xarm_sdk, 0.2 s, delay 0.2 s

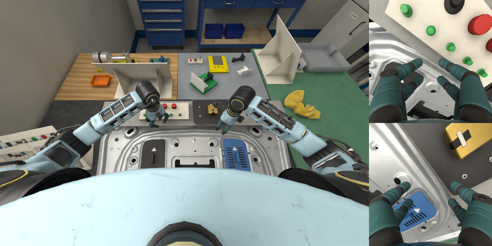R 382 -204 61, 0 0 -100, 81 -58 1, 69, tips 19 -43 131, 19 43 131, -19 42 131, -19 -43 131. L 403 134 58, -1 1 -100, 60 -80 -1, 27, tips 19 22 131, 19 -21 131, -19 -22 131, -19 21 131. Base. Head 0 64. Camera 115 0 634, 43 0 -90, 0 -100 0
right.set_servo_cartesian([382.0, -203.9, 60.5, 179.7, 0.1, 54.5])
right.set_gripper_position(526)
right.move_thumb(18.6, -42.8, 131.0)
right.move_index(18.6, 42.6, 131.3)
right.move_middle(-18.6, 42.4, 131.2)
right.move_ring(-18.6, -42.6, 131.1)
left.set_servo_cartesian([402.8, 134.3, 57.9, -179.3, 0.2, 36.7])
left.set_gripper_position(203)
left.move_thumb(18.6, 21.5, 131.2)
left.move_index(18.6, -21.4, 130.9)
left.move_middle(-18.6, -21.6, 131.0)
left.move_ring(-18.6, 21.0, 130.9)
base.move(0.0, 0.0, 0.0)
head.move(0.1, 64.2)

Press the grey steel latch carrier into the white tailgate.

right.set_servo_cartesian([437.9, -180.1, 73.2, 179.8, -0.1, 73.9])
right.set_gripper_position(528)
right.move_thumb(18.6, -43.0, 131.0)
right.move_index(18.6, 43.3, 131.1)
right.move_middle(-18.6, 43.3, 131.2)
right.move_ring(-18.6, -42.5, 131.0)
left.set_servo_cartesian([470.2, 122.9, 69.4, -179.6, -0.1, 51.0])
left.set_gripper_position(204)
left.move_index(18.6, -21.8, 130.8)
left.move_middle(-18.6, -22.0, 130.3)
left.move_ring(-18.6, 20.9, 130.6)
base.move(0.1, 0.2, 0.0)
